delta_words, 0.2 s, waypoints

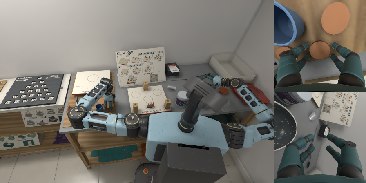R 506 733 833, -58 50 64, -33 -87 37, 32, tips 18 -24 131, 19 24 131, -19 25 131, -19 -24 131. L -189 895 728, 0 100 0, 11 0 99, 57, tips 18 37 131, 19 -37 131, -19 -37 131, -19 37 131. Base. Camera 918, 1 72 70, 100 -2 0

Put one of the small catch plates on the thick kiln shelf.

R left 1 tipaway 0 close 1i500500500m500501500r500500500 L right 0 tipaway 0 open 1i500499500m500500500r500500500 B500500500
